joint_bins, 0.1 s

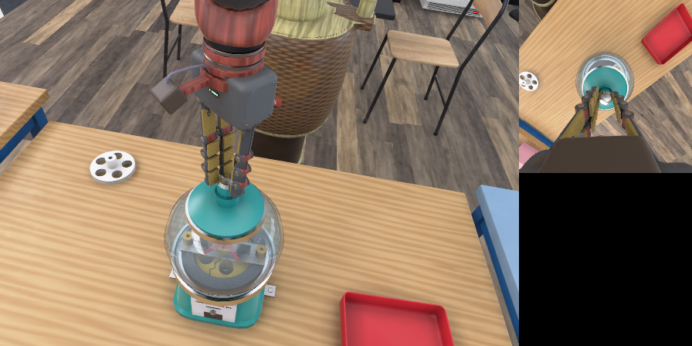R joints -3 28 21 72 0 57 -145, 716 37 1039, 1 1 -100, 54 84 1, 28. Torso joints 260. Base. Camera 1051 134 1422, -68 -11 -73, -26 96 9

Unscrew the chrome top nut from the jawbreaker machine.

128 128 128 128 128 127 104 83 128 128 128 128
